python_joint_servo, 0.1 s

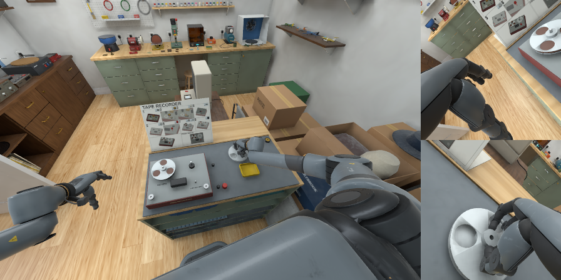R joints 22 60 -60 79 21 -25 63, 573 -381 20, 0 0 -100, 100 -5 0, 16, tips 17 24 108, 26 67 109, 6 45 64, -13 42 57. L joints 47 98 -91 125 18 -24 78, 480 319 189, 0 0 -100, -98 20 0, 96, tips 17 13 122, 29 -106 123, 6 -107 125, -18 -107 121. Torso joints 832. Base. Head -19 49. Camera 124 -26 754, 62 -22 -75, -33 -94 0
right.servo_j([0.380, 1.041, -1.053, 1.387, 0.369, -0.434, 1.102])
right.gripper.move(0.016)
right.move_thumb(0.017, 0.024, 0.108)
right.move_index(0.026, 0.067, 0.109)
right.move_middle(0.006, 0.045, 0.064)
right.move_ring(-0.013, 0.042, 0.057)
left.servo_j([0.828, 1.716, -1.588, 2.182, 0.307, -0.420, 1.364])
left.gripper.move(0.096)
left.move_thumb(0.017, 0.013, 0.122)
left.move_index(0.029, -0.106, 0.123)
left.move_middle(0.006, -0.107, 0.125)
left.move_ring(-0.018, -0.107, 0.121)
torso.move(0.832)
base.move(0.000, 0.000, 0.000)
head.move(-0.340, 0.849)

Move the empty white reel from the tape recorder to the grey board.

right.servo_j([0.379, 1.055, -1.052, 1.407, 0.375, -0.443, 1.102])
right.gripper.move(0.030)
right.move_thumb(0.017, 0.014, 0.108)
right.move_index(0.027, 0.079, 0.109)
right.move_middle(0.006, 0.045, 0.070)
right.move_ring(-0.013, 0.040, 0.062)
